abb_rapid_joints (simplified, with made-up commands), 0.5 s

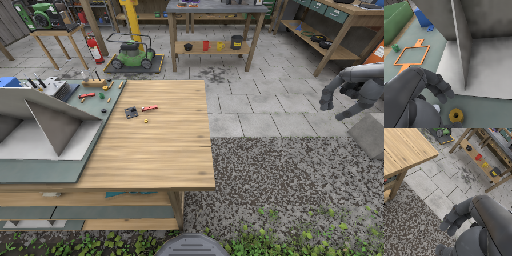R joints 124 85 -89 123 95 -82 26, 374 -332 244, 0 0 -100, 97 26 0, 20, tips 15 30 124, 24 64 125, 7 64 125, -10 40 66, -21 39 59. L joints 111 103 -110 65 113 -53 -10, 332 728 58, 17 -30 -94, -86 -50 0, 37, tips 15 -21 125, 24 -73 125, 6 -73 125, -10 -40 66, -21 -39 59. Torso joints 272. Base. Head 0 45. Camera 98 1 490, 67 0 -75, 0 -100 0
T_ROB_R: MoveAbsJ [124.3,84.9,-88.9,123.3,94.8,-81.6,25.8], v10, fine, tool0;
T_ROB_R: g_MoveTo 19.9;
T_ROB_R: Set_thumb [15.2,29.5,124.5];
T_ROB_R: Set_index [23.6,64.4,125.2];
T_ROB_R: Set_middle [6.6,64.4,125.3];
T_ROB_R: Set_ring [-10.3,40.4,65.7];
T_ROB_R: Set_little [-21.3,39.4,59.3];
T_ROB_L: MoveAbsJ [111.2,103.2,-109.6,65.1,113.0,-52.7,-9.9], v10, fine, tool0;
T_ROB_L: g_MoveTo 36.9;
T_ROB_L: Set_thumb [15.2,-20.9,124.5];
T_ROB_L: Set_index [23.7,-73.0,125.3];
T_ROB_L: Set_middle [6.2,-72.6,125.0];
T_ROB_L: Set_ring [-9.9,-40.2,66.3];
T_ROB_L: Set_little [-20.8,-39.3,59.5];
Set_torso [272.4];
Set_base [0.0,0.0,0.0];
Set_head [0.0,45.1];

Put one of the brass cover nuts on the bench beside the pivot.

T_ROB_R: g_MoveTo 20.0;
T_ROB_R: Set_thumb [15.2,29.3,124.7];
T_ROB_R: Set_index [23.6,64.5,125.2];
T_ROB_R: Set_middle [6.6,64.5,125.3];
T_ROB_R: Set_ring [-10.3,40.4,65.5];
T_ROB_R: Set_little [-21.6,39.4,58.7];
T_ROB_L: MoveAbsJ [110.9,102.7,-114.7,64.7,117.1,-48.4,-12.4], v50, fine, tool0;
T_ROB_L: g_MoveTo 37.0;
T_ROB_L: Set_thumb [15.4,-20.8,124.5];
T_ROB_L: Set_index [23.7,-73.2,125.3];
T_ROB_L: Set_middle [6.1,-73.2,124.8];
T_ROB_L: Set_ring [-9.8,-40.2,66.5];
T_ROB_L: Set_little [-20.4,-39.3,59.3];
